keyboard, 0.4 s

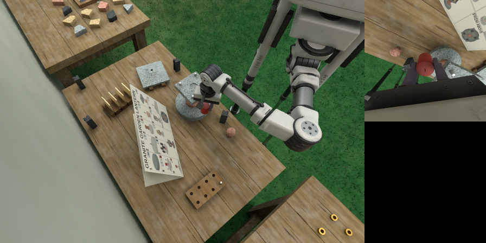R 106 821 503, 0 100 0, -97 0 23, 39. Base. Camera 1042, 0 89 46, 100 0 0

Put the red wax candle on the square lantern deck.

> a26 r38 w82 x10
